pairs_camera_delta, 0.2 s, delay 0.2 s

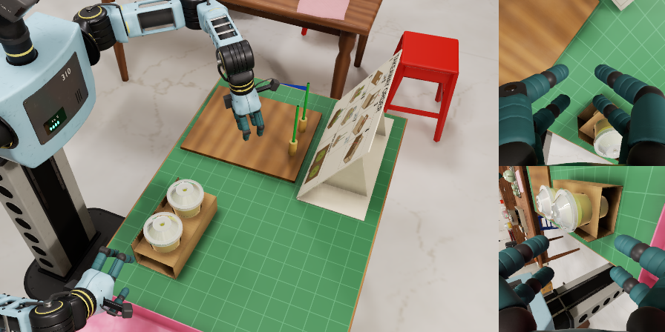R -267 221 1044, 29 -22 93, -21 94 28, 59, tips 19 -38 120, 19 38 120, -19 38 120, -19 -38 120. L 2 -96 1279, 14 67 73, 31 67 -67, 25, tips 19 20 131, 19 -21 131, -19 -21 131, -19 20 131. Base. Camera 1125, 2 -64 -77

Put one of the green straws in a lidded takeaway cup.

R: position x=+0 y=+0 z=+0 thumb thumb_x=+0 thumb_y=+0 thumb_z=+0 index index_x=+0 index_y=+0 index_z=+1 middle middle_x=+0 middle_y=+0 middle_z=+1 ring ring_x=+0 ring_y=+0 ring_z=+0 | L: position x=+93 y=-72 z=+41 rotation rx=+4.0 ry=+22.8 rz=+16.2 grip=+1 thumb thumb_x=+0 thumb_y=+1 thumb_z=+0 index index_x=+0 index_y=+0 index_z=+0 middle middle_x=+0 middle_y=+0 middle_z=+0 ring ring_x=+0 ring_y=+0 ring_z=+0 | base forward=+0 left=+0 turn_left=+0.0
